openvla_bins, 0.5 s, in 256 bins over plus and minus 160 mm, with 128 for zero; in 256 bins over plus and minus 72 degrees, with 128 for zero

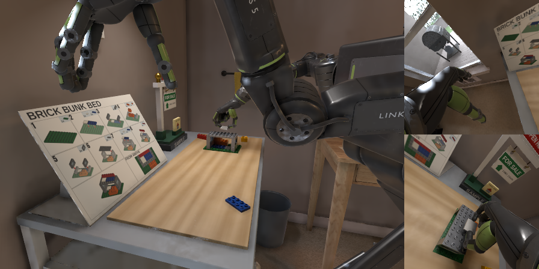R 100 -27 1001, -2 97 26, -94 -11 32, 16, tips 17 25 107, 17 67 108, 6 45 65, -10 42 58, -22 41 53. L -100 -70 292, 0 96 27, 100 -3 9, 96, tips 15 12 123, 21 -106 124, 4 -106 125, -13 -107 122, -28 -104 102. Base. Camera 348, 0 -96 -27

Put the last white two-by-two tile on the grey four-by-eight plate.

143 142 120 128 127 128 2 128 130 127 128 127 127 128 128 127 128 129 127 128 129 127 128 128 128 128 128 128 255 128 128 128 128 128 128 128 128 128 128 128 128 128 128 128 128 128 128
